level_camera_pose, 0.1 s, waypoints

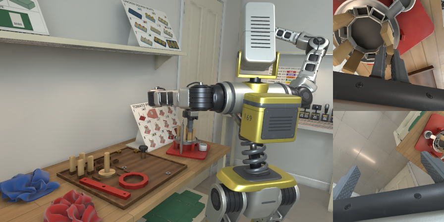R 502 4 1338, 0 100 0, -97 0 -26, 110. L 151 378 1357, 0 100 0, 31 0 -95, 11. Base. Camera 522, 1 20 98, 100 -4 0
R626501585500600500403500474110 L538594589500600500531500405011 B500500500

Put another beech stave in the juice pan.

L538596589500600500532500405000
